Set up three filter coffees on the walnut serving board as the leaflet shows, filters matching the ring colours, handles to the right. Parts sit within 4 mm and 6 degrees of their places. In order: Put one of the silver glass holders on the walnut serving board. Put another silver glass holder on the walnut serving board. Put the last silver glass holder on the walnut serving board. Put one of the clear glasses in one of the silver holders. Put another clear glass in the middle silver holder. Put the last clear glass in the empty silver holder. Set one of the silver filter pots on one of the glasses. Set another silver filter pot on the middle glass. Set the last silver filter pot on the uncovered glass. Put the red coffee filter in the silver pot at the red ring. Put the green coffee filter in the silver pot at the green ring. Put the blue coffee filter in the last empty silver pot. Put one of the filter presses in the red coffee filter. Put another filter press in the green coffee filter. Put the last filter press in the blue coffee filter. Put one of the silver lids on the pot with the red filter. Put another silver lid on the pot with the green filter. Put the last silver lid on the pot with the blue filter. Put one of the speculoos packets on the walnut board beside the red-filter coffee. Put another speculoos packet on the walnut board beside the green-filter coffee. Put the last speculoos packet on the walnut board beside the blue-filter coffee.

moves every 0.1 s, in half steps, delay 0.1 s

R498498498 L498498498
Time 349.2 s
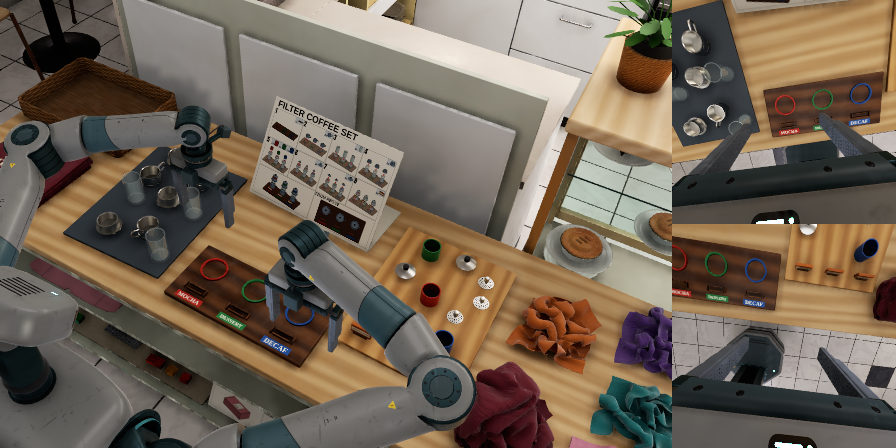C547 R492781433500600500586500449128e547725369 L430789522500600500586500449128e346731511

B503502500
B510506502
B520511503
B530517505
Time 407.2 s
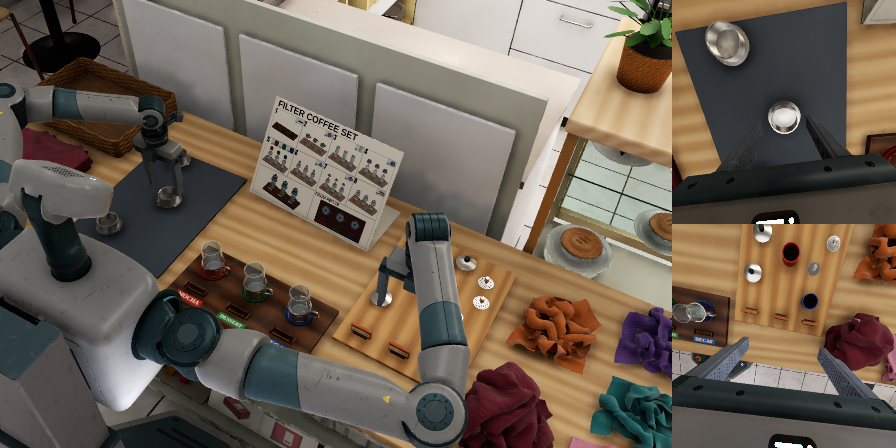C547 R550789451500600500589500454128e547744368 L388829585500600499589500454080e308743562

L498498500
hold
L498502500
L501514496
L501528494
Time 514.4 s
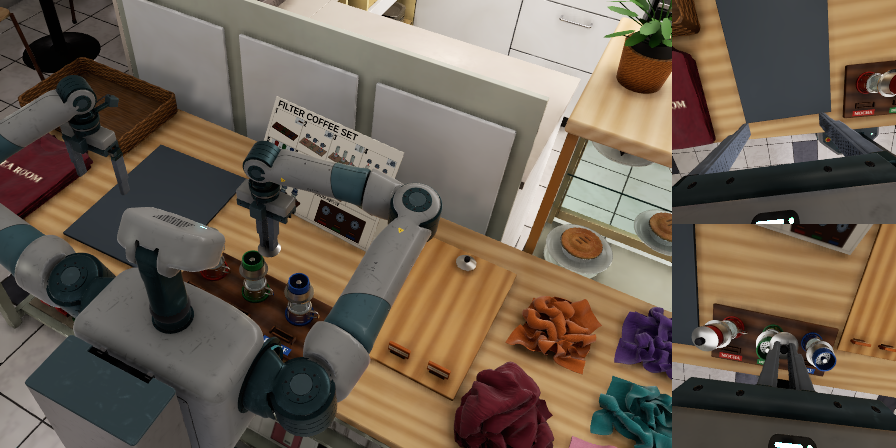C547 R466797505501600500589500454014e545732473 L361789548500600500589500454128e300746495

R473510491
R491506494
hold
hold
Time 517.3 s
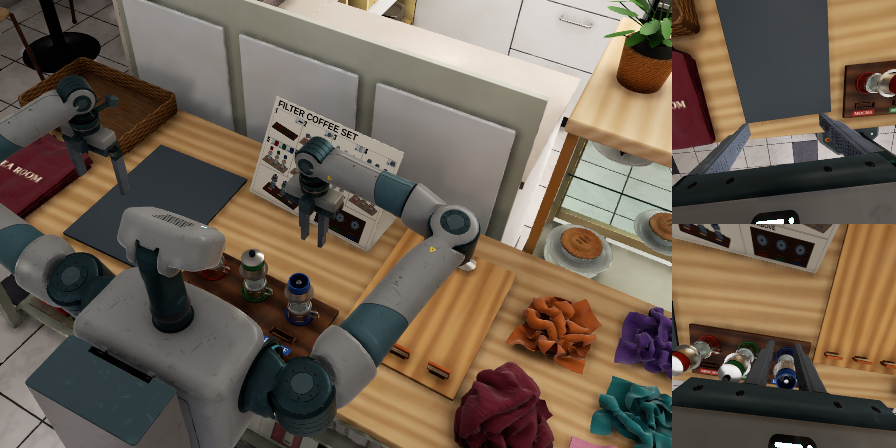C547 R498798511499600500587500451035e564735460 L361789548500600500589500454128e299746495

R624526520500506498500
R624526520
R624528522500504500500e540518456
R622530522500504500500
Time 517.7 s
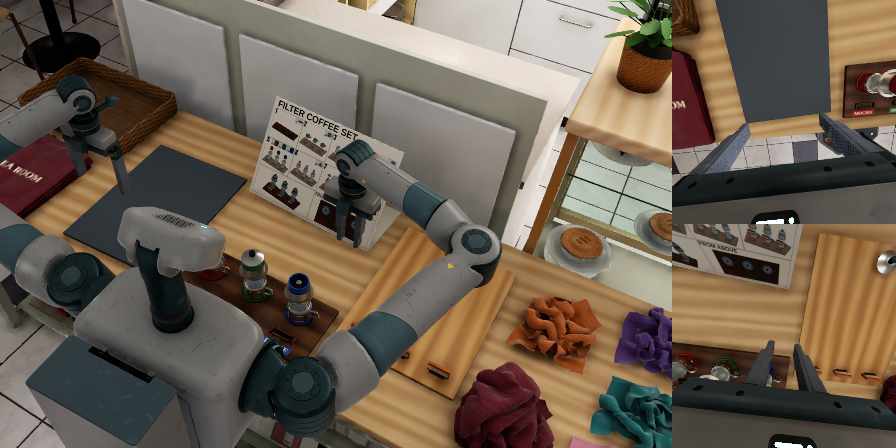C547 R520803516500600500586500448035e574740451 L361789548500600500589500454128e299746495

R622530522502504498500
R622530522502504498500
R622532520502506498500
R622534520
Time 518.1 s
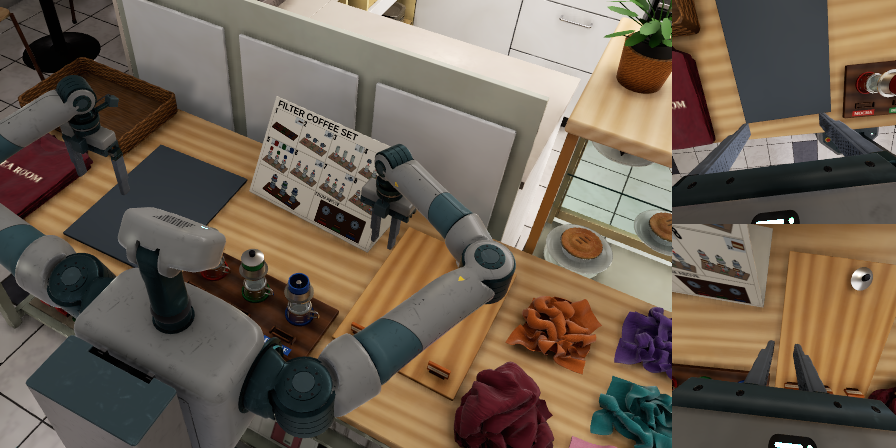C547 R542809520499600500584500446035e580743444 L361789548500600500589500454128e299746495

R620536520500504498500
R622536522500504498500
R620538522500504498500
R620538522502504498500
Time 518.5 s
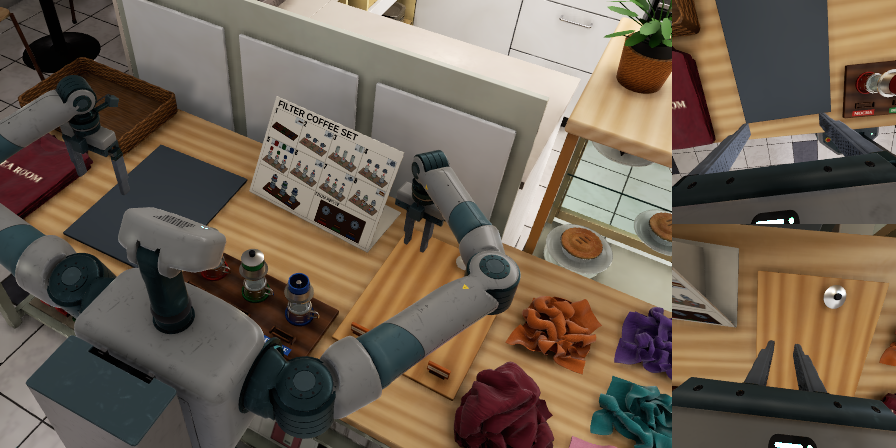C547 R564816524499600499583500444035e583747441 L361789548500600500589500454128e299746495

R620540522502504498500
R618542521502506498500
R614544521
R608544521502504498500
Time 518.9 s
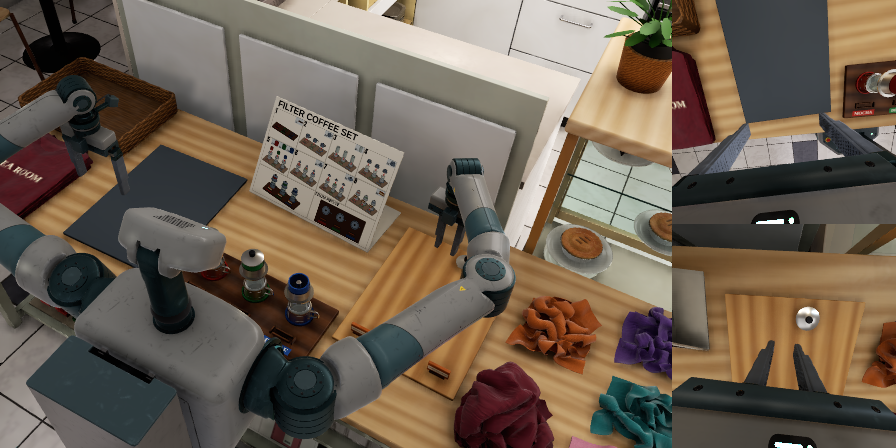C547 R586823528499600499581501441035e582752443 L361789548500600500589500454128e299746495

R583540515500504498500
R555534510
R528518505
hold
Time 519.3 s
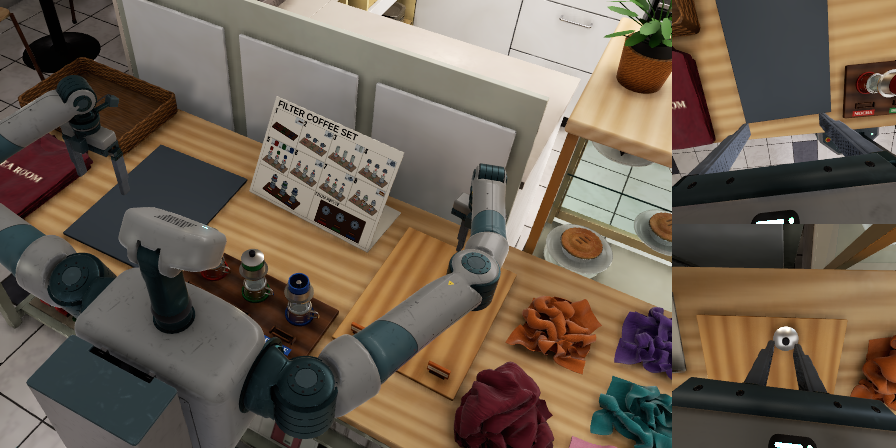C547 R600830531499600499580500440035e576756449 L361789548500600500589500454128e299746495

R502500498
R500498498502500498500
hold
hold
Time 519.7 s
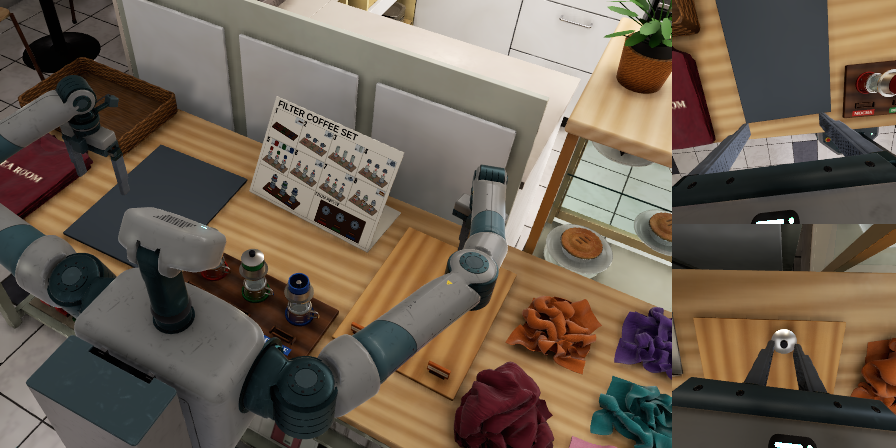C547 R600831531500600500580500440035e576757450 L361789548500600500589500454128e299746494

hold
R499510496
R499522496
R501532496
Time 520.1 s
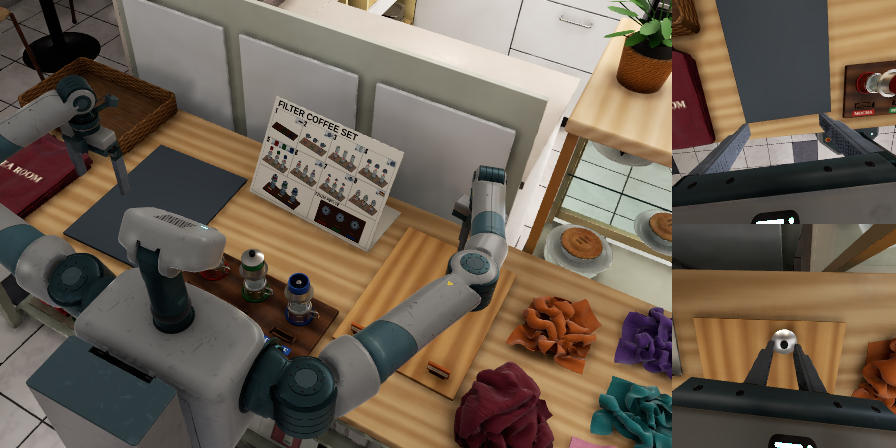C547 R600832531500600500580500440035e576757449 L361789548500600500589500454128e299746495

R500530498
R501522496
R499514496
hold
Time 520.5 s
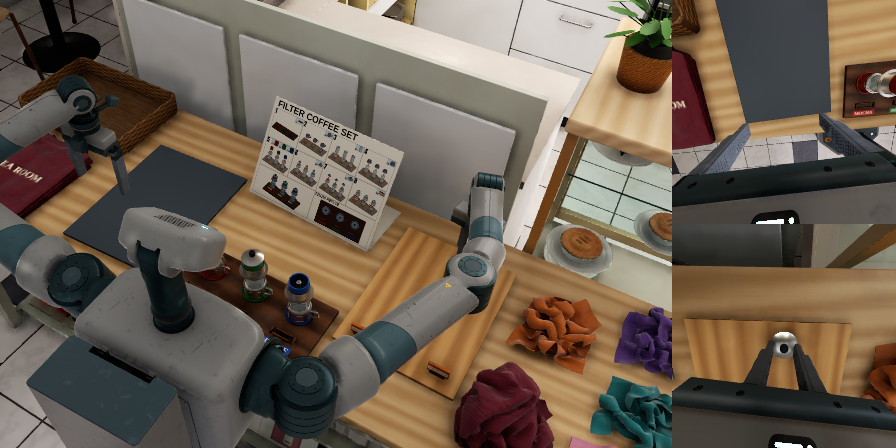C547 R600837531500600500580500440035e575760450 L361789548500600500589500454128e299746495

hold
hold
R500498498500500500476
hold
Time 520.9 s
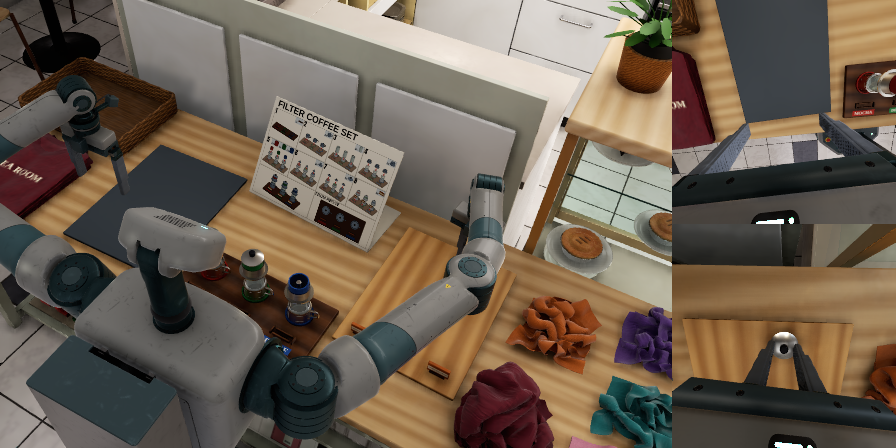C547 R600838531500600500580500440033e575760450 L361789548500600500589500454128e299746495

hold
hold
R497490495
R491478492500498500496
R470462484
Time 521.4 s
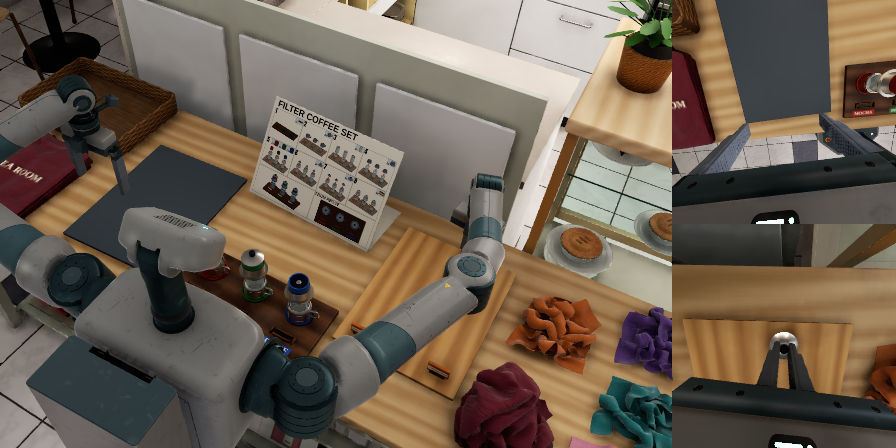C547 R600838531500600500580500440015e575760450 L361789548500600500589500454128e299746495

R442450473500496500500
R415444462
R400442456500496502500
R395446453499496504500
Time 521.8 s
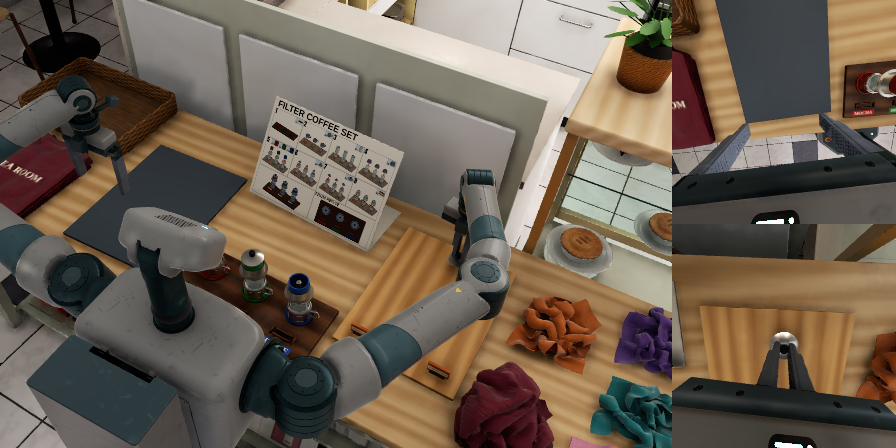C547 R592830528501600500581499441015e581756443 L361789548500600500589500454128e299746495

R392450454499494504500e522468469
R390452454e514470480
R388454454498496502500
R389454452498496502500
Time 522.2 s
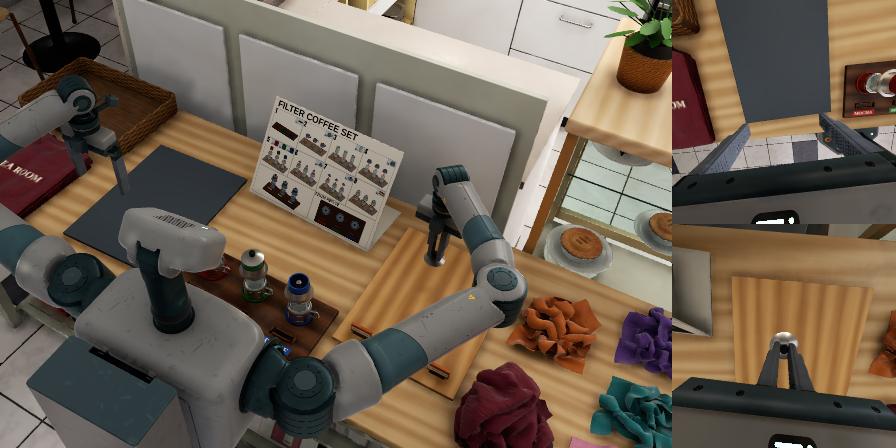C547 R573821520501600501583500444015e586750435 L361789548500600500589500454128e299746495

R389456452498494502500
R390456454
R390458454500496502500
R388458454500496502500
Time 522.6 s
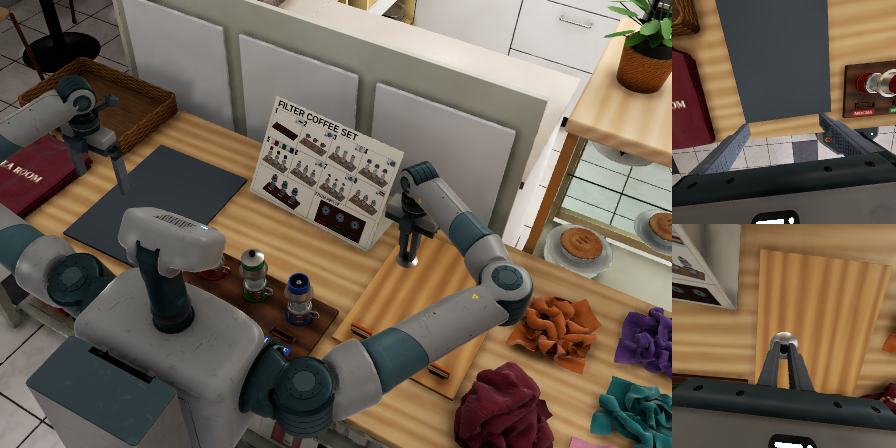C547 R553813512501600501584499446015e587746434 L361789548500600500589500454128e299746495

R386458453500494502500
R387460451498494502500
R387462451e476474534
R386462453498496502500e471470539
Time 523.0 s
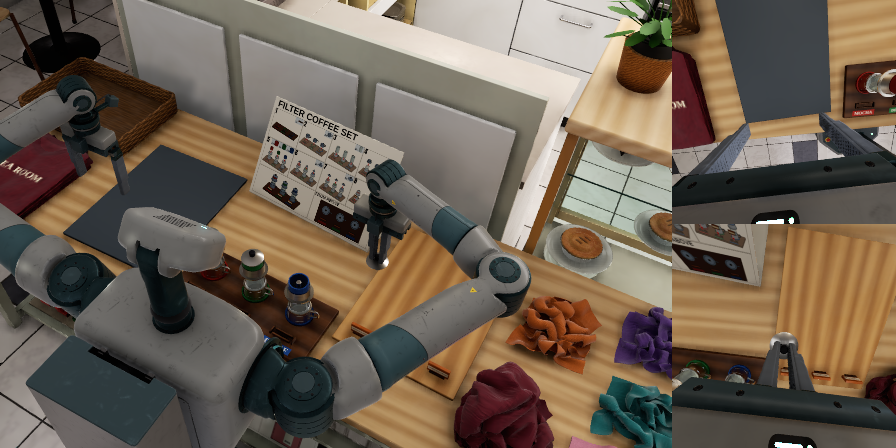C547 R533806504501600501586500449015e585742437 L361789548500600500589500454128e299746495

R386464453500494502500e468472541
R386468453e461476548
R387470451500496502500e456476551
R385476451498496502500e449474556
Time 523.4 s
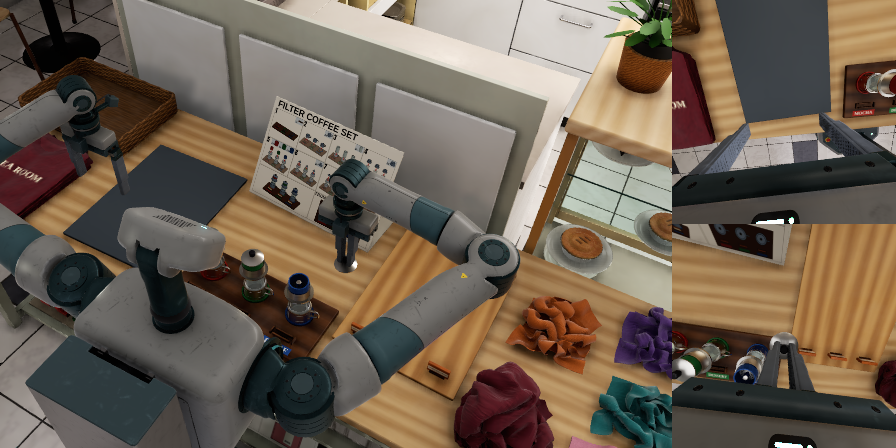C547 R513800496501600501587500451015e580737444 L361789548500600500589500454128e299746495

R386480453498494502500
R402492458
R430506469500496502500
R461512481
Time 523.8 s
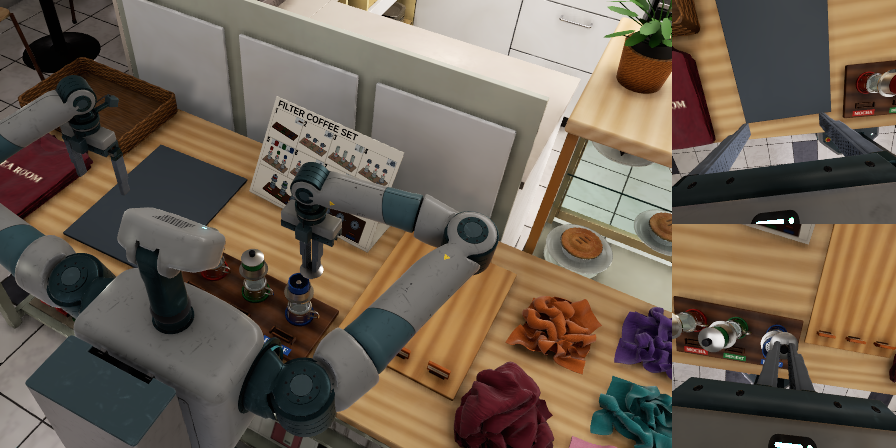C547 R493797488501600500588499453015e570732454 L361789548500600500589500454128e299746495

R484510489
hold
hold
hold
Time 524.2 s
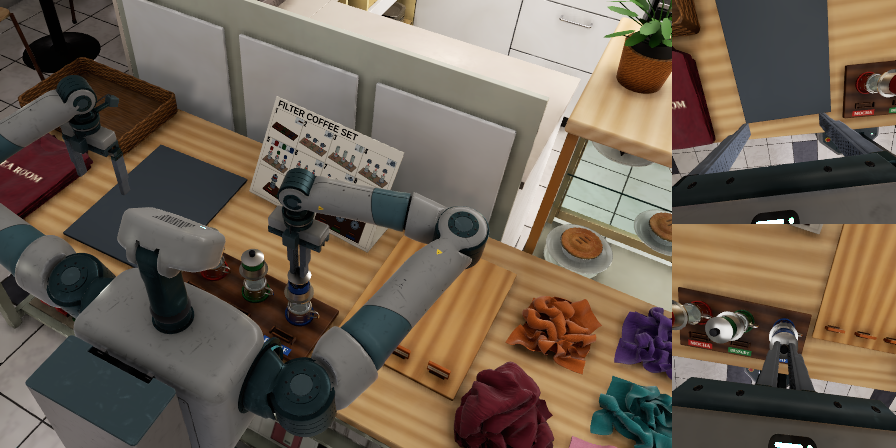C547 R488799486500600500589500454015e567733457 L361789548500600500589500454128e300746495

R500506498
R500514498
R501520496
R501518496
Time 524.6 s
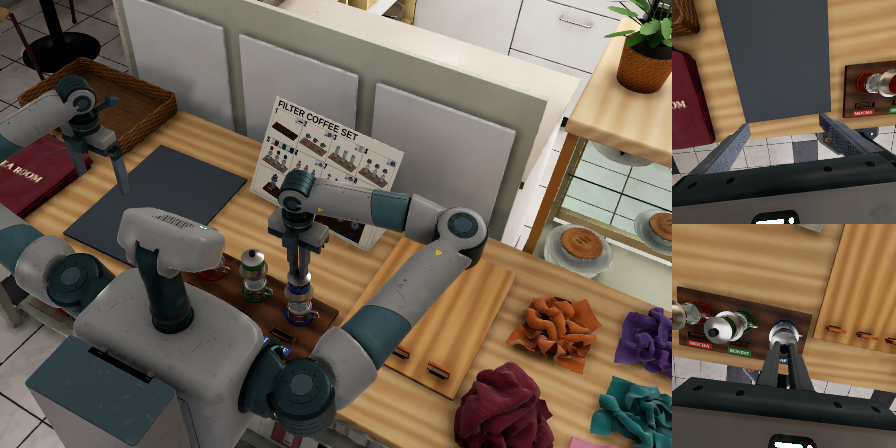C547 R488800486500600500589500454015e567734457 L361789548500600500589500454128e300746495

R500514498
R500510498
R500508498
R500504498500500500514
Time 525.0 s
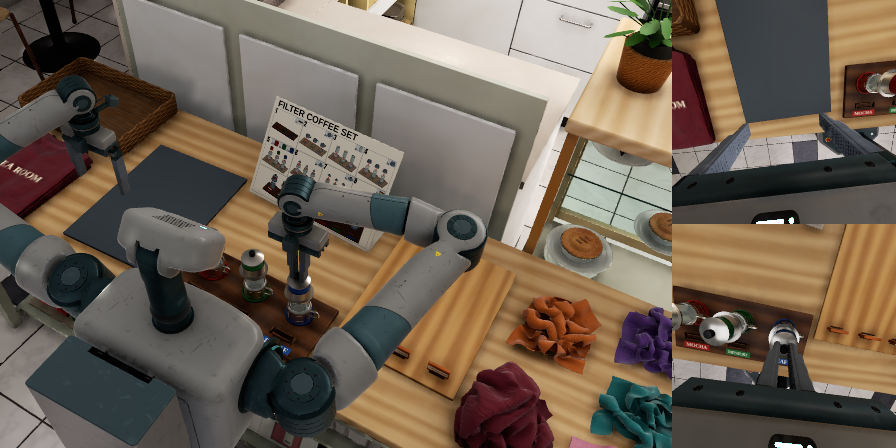C547 R488803486500600500589500454015e567736457 L361789548500600500589500454128e300746495

hold
hold
R501500496
R501496496
R501482496
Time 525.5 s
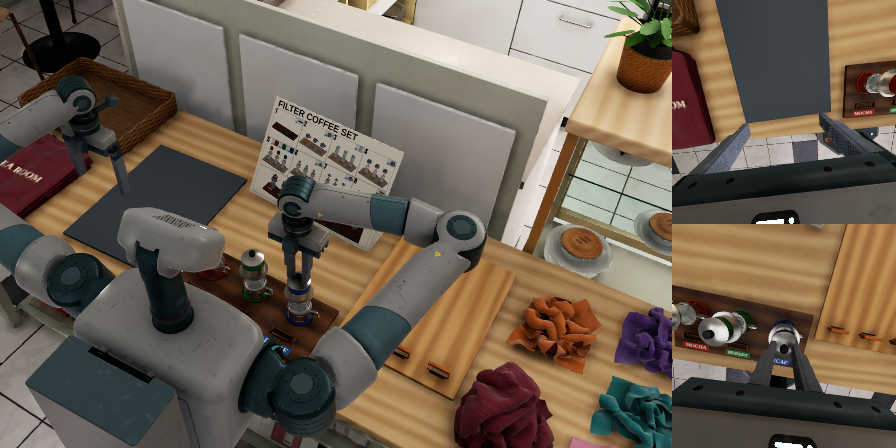C547 R488804486500600500589500454029e567737457 L361789548500600500589500454128e300746495

R505466497
R524454490
R550456483500502500500
R578490473e560496436
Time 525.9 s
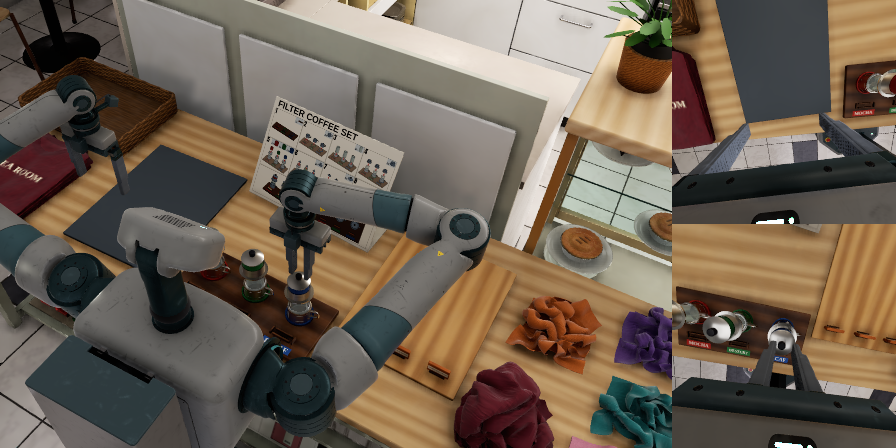C547 R490798485500600500589500454029e568734456 L361789548500600500589500454128e300746495

R595530466500504500540
R602564463500504500540
R598580463500504500536
R593586466500504500500
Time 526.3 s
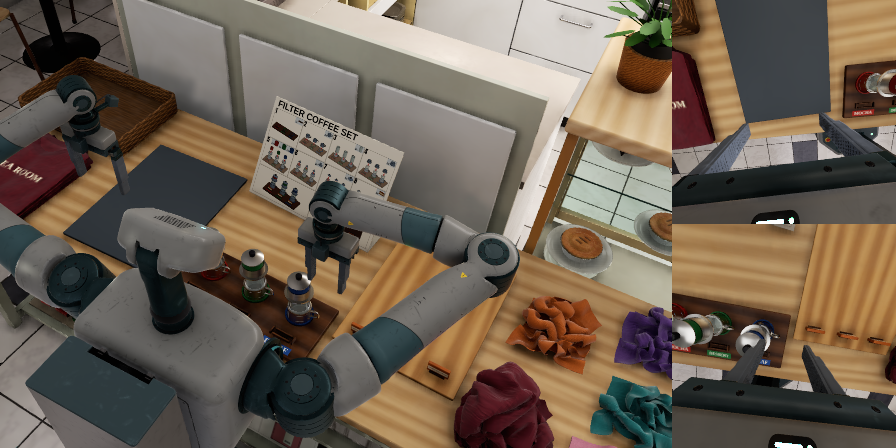C547 R506804480500600500588500452069e580737443 L361789548500600500589500454128e300746495

R587592467
R580596472500504500500
R570596474500504498500e534556433
R550580483500504498500
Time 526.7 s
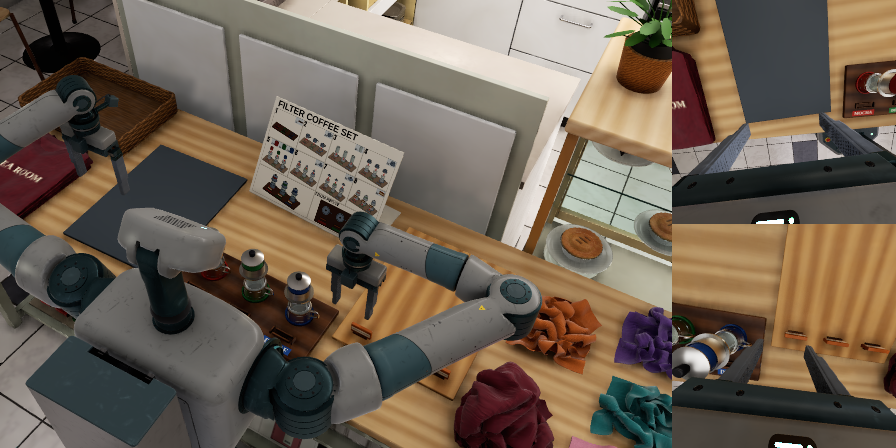C547 R521821475499600500587501450076e591749428 L361789548500600500589500454128e299746495

R529560487
R511534494
hold
hold
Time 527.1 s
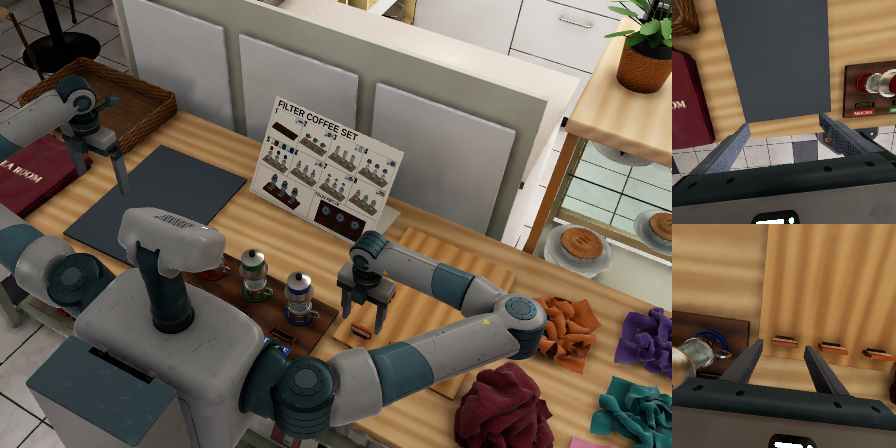C547 R527831473500600500586500449076e593756422 L361789548500600500589500454128e299746495

hold
R501512496
R501524496
R500534498
R502534498
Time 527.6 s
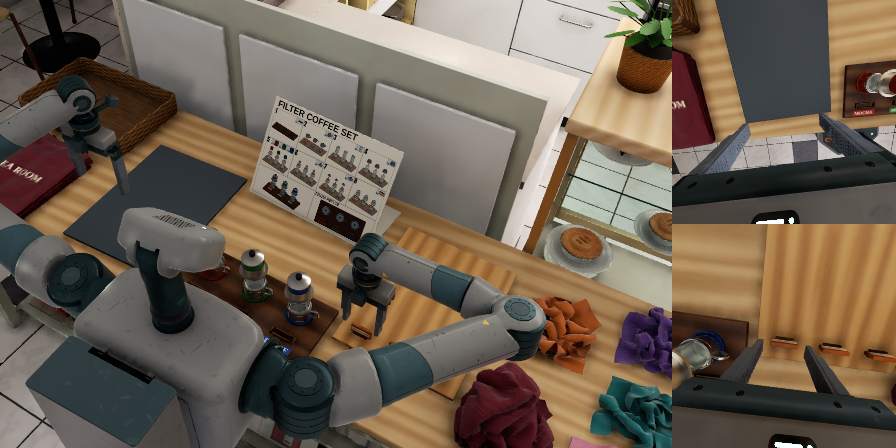C547 R527833473500600500586500449076e593757421 L361789548500600500589500454128e299746495

R500526498
R500516498
R500506498
hold
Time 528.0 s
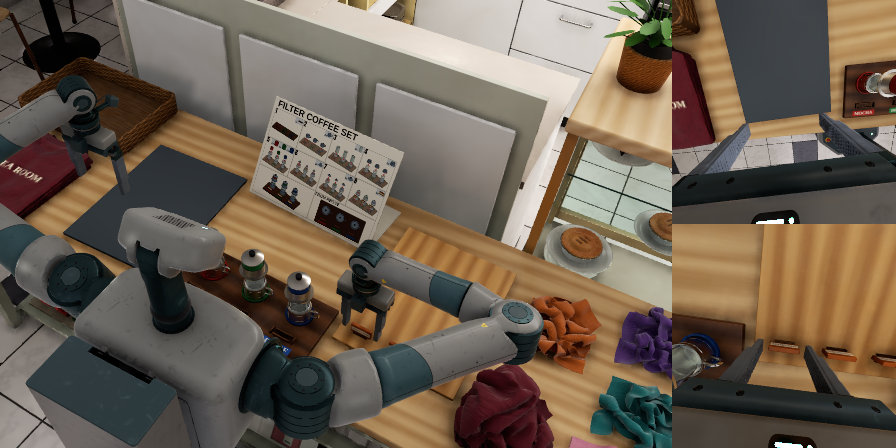C547 R527838473500600500586500449076e593760421 L361789548500600500589500454128e299746495

hold
R500498498500498500477
hold
hold
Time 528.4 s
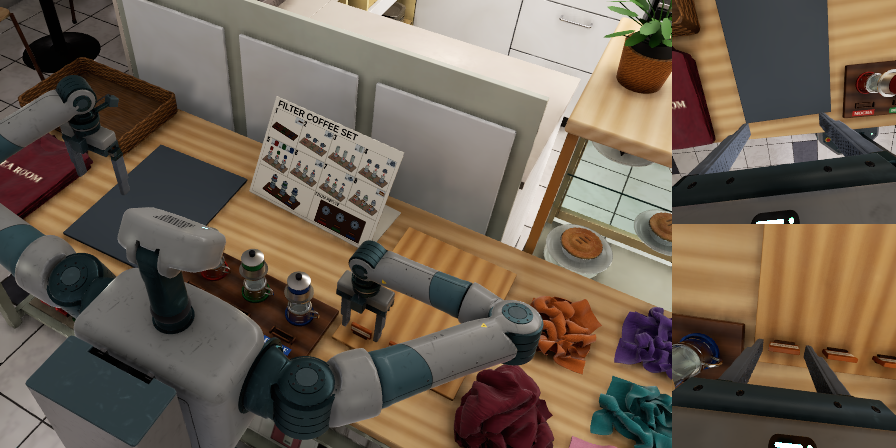C547 R527838473500600500586500450062e593761421 L361789548500600500589500454128e299746495

hold
R500496498
R500482498500500500497
R500462498
R496428497
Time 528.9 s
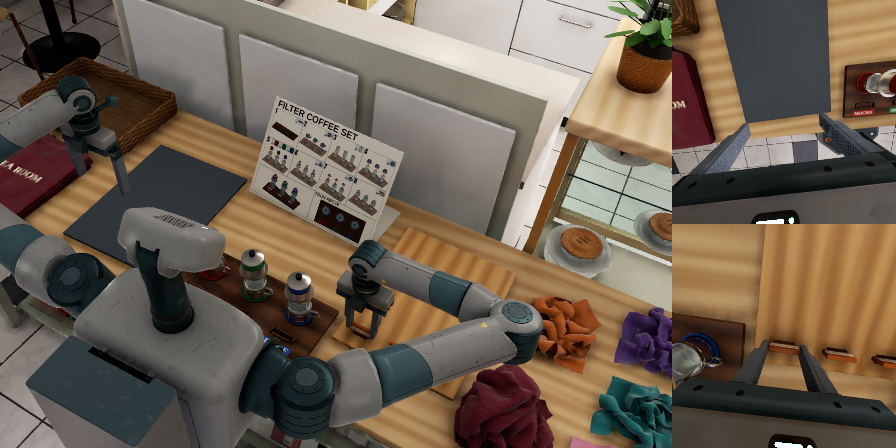C547 R527838473500600500587500450055e593760422 L361789548500600500589500454128e299746495

R492400501e501438508
R477382504e492426521 Le502496502
R462378509e483420538
R443384514
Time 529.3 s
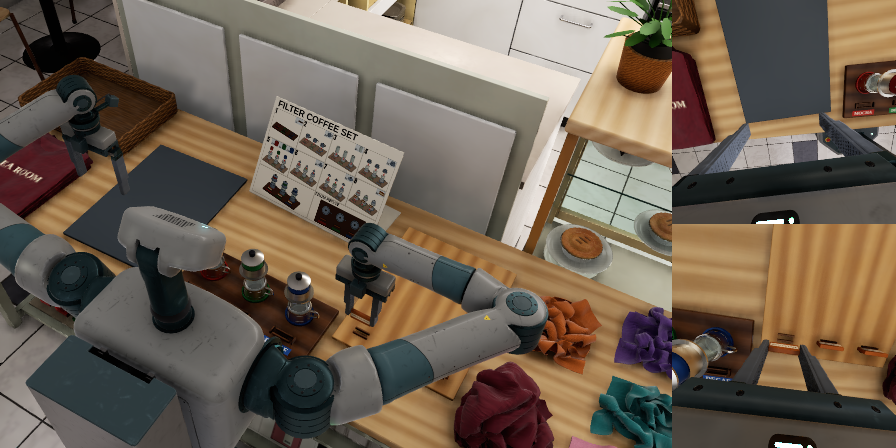C547 R525822474500600500587500450055e593750423 L361789548500600500589500454128e299745495

R428392517
R411404523
R400418525
R391432527
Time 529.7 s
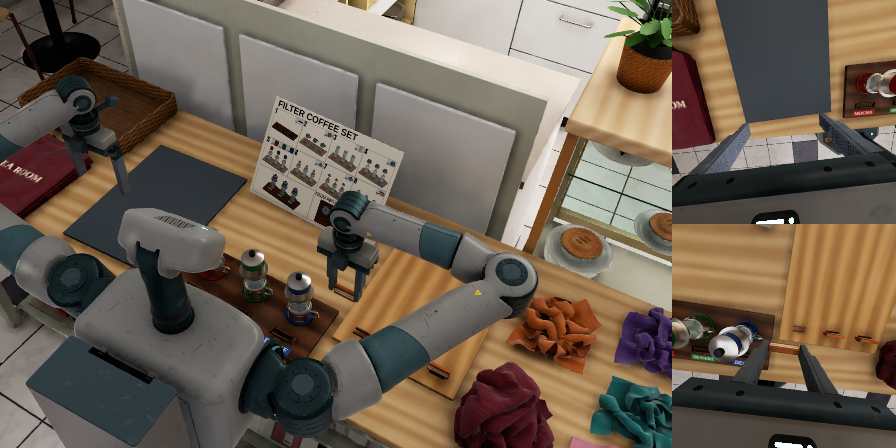C547 R513802477501600500587500450055e586737435 L361789548500600500589500454128e300746495

R385444528e416452595
R381456531e408452591
R376466533
R374478532
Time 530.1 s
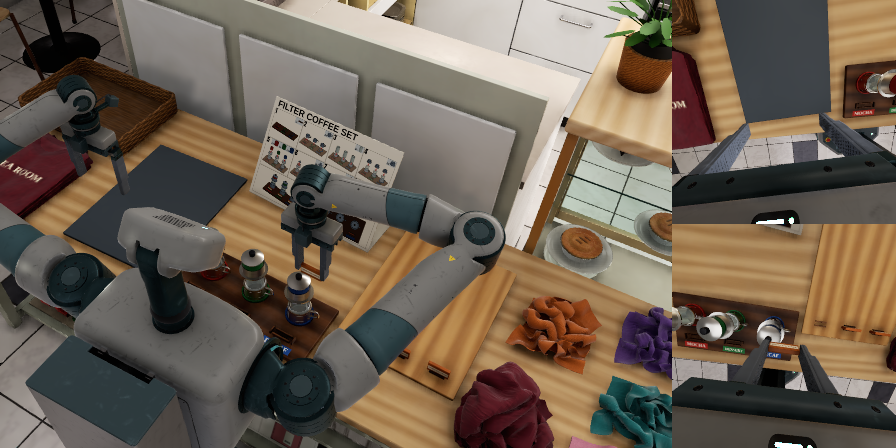C547 R493792483501600500587499450055e571728452 L361789548500600500589500454128e300746495

R372486532
R372496532
R374506532
R374518532e385504563
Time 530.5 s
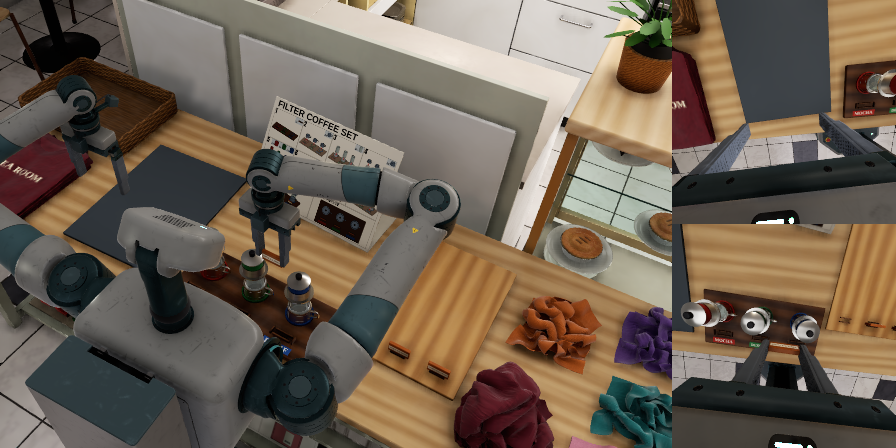C547 R470789489501600499587499450055e551724467 L361789548500600500589500454128e300746495

R376528533e384510556
R381540531
R385552530
R391566527
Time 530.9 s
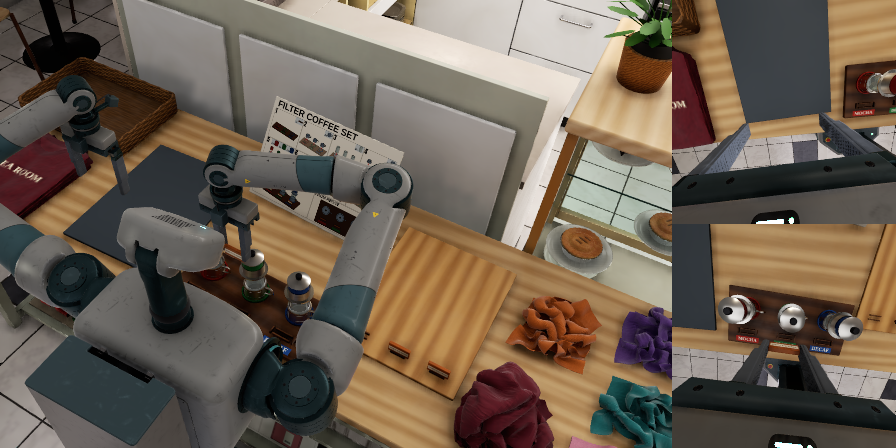C547 R447793496501600499587499450055e530725478 L361789548500600500589500454128e300746495

R398578526
R413592523
R425604519
R445612514
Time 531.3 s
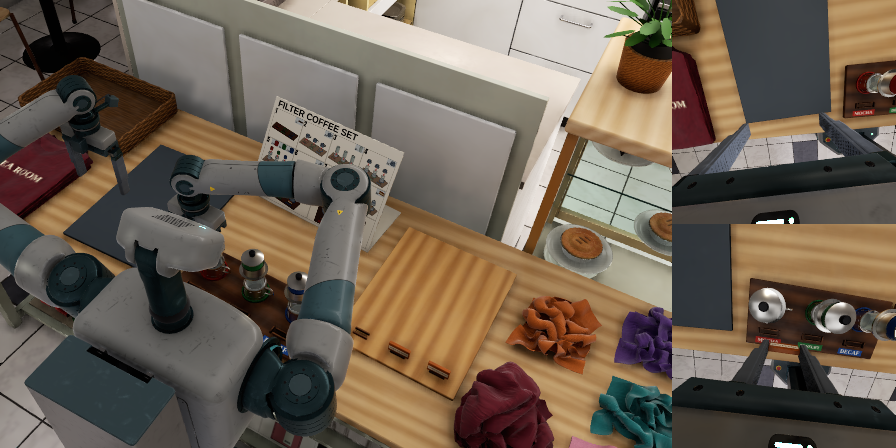C547 R428807501501600499587499450055e511733484 L361789548500600500589500454128e300746495

R461614511
R481594505
R492568501
R498536500
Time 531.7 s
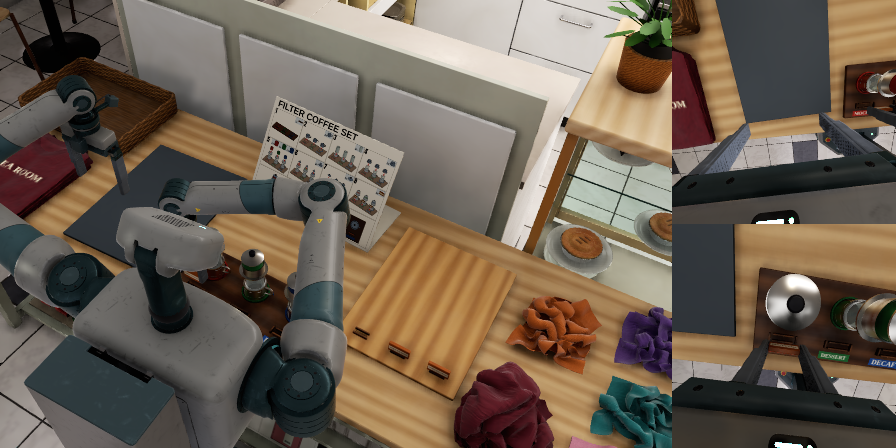C547 R420827503501600499587499450055e502746487 L361789548500600500589500454128e300746495

R500514498
hold
hold
hold
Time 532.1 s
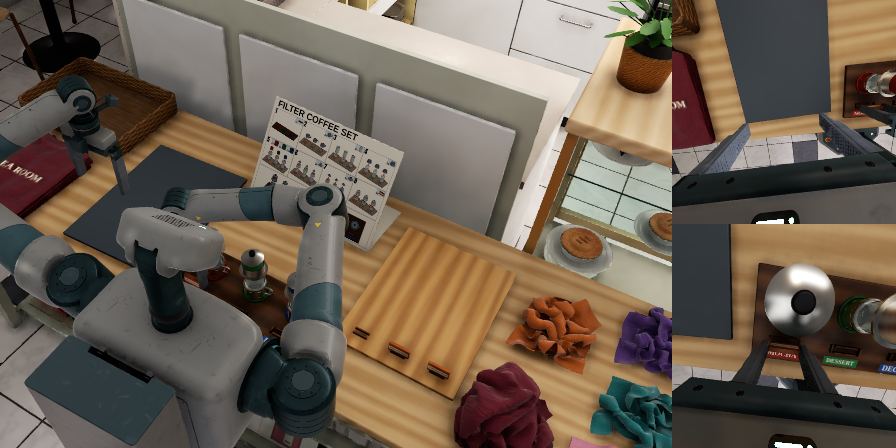C547 R420831503500600500587499450055e501749487 L361789548500600500589500454128e300746495

hold
R502506498
R502514498
R502518498
R500516498
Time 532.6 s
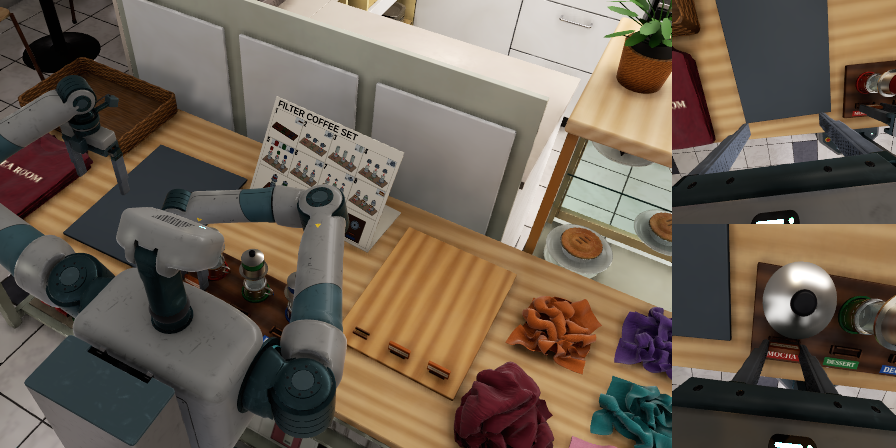C547 R420833503500600500587499450055e502749487 L361789548500600500589500454128e300746495

R500512498
R500508498
hold
hold
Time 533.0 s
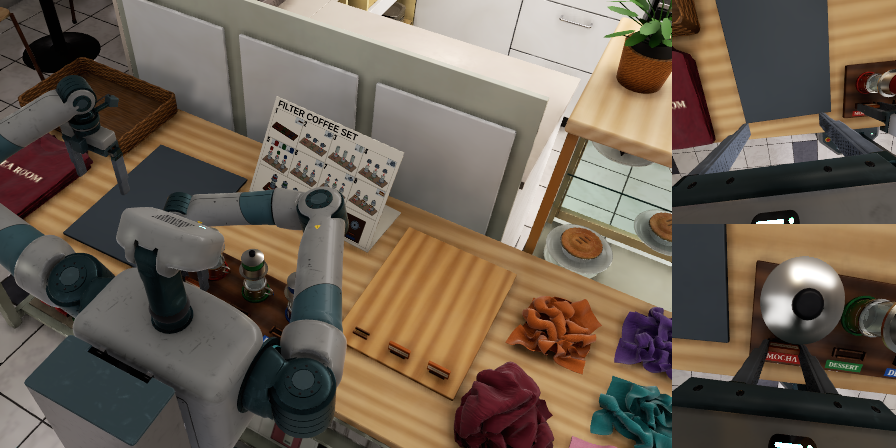C547 R420835504500600500587500450055e501751487 L361789548500600500589500454128e300746495

hold
R501502496
R501506496
R501508496
R501504496502500500515
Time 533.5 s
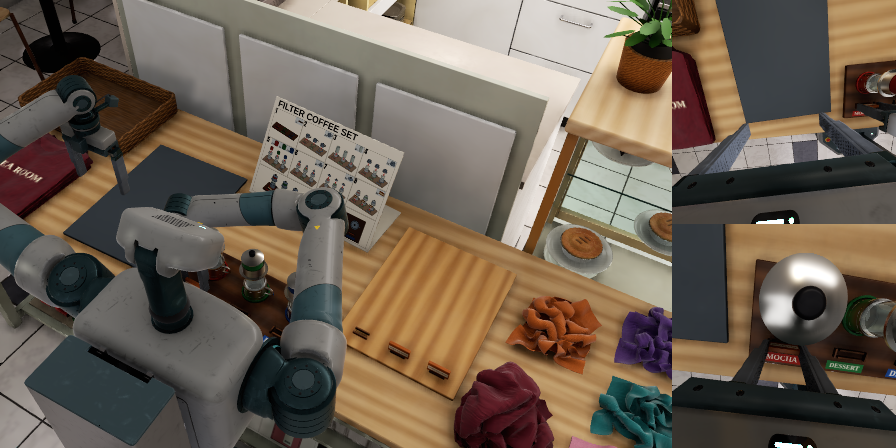C547 R420836503500600500587500450055e501752487 L361789548500600500589500454128e300746495

hold
hold
hold
R500496498
R500482498
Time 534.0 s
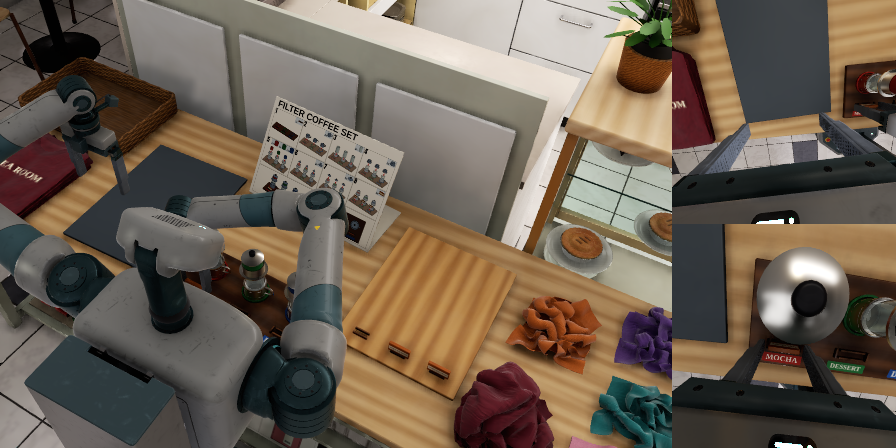C547 R420837503500600500587500450070e501752487 L361789548500600500589500454128e300746495

R502462498
R509428496
R520400491
R537386486
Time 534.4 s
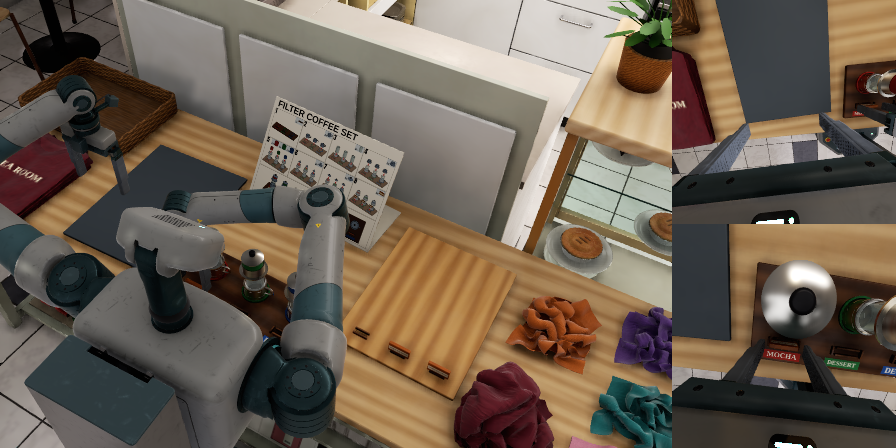C547 R420831503500600500587500450070e502748487 L361789548500600500589500454128e300746495

R555386479
R574396471
R592408466498500500506
R604424462
